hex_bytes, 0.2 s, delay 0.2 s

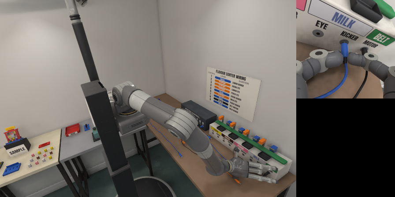R 509 837 606, 91 38 14, 32 -47 -82, 5, tips 0 -16 158, 30 98 175, 0 12 160, -30 107 171. Base. Camera 882, -6 45 89, 99 14 0

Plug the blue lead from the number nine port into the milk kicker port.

80E7FC8117F6814800FFF800800800800800800800800800800800800800800800
